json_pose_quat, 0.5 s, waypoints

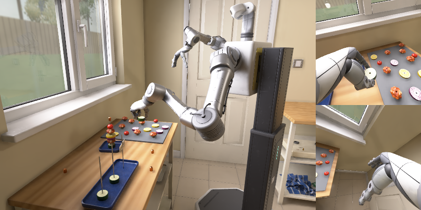R 559 -58 430, 0 0 -100, 100 0 0, 104, tips 9 -10 133, 25 112 135, 7 113 135, -11 113 131. L 440 456 167, 24 -36 -90, -83 -55 0, 22, tips 14 -21 134, 17 -70 135, 7 -48 68, -11 -46 61. Base. Camera -397 1192 536, 67 -70 -26, -73 -69 -1
{"right": {"position": [0.559, -0.058, 0.430], "rotation": [0.000, -0.707, -0.707, 0.001], "gripper": 0.104, "thumb": [0.009, -0.010, 0.133], "index": [0.025, 0.112, 0.135], "middle": [0.007, 0.113, 0.135], "ring": [-0.011, 0.113, 0.131]}, "left": {"position": [0.440, 0.456, 0.167], "rotation": [0.102, 0.859, -0.462, 0.195], "gripper": 0.022, "thumb": [0.014, -0.021, 0.134], "index": [0.017, -0.070, 0.135], "middle": [0.007, -0.048, 0.068], "ring": [-0.011, -0.046, 0.061]}, "base": [0.000, 0.000, 0.000]}

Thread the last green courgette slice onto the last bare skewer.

{"right": {"position": [0.559, -0.059, 0.430]}, "left": {"position": [0.362, 0.552, 0.192], "rotation": [0.082, 0.904, -0.368, 0.199], "gripper": 0.007, "thumb": [0.015, -0.032, 0.132], "index": [0.018, -0.059, 0.132], "middle": [0.007, -0.049, 0.068]}}
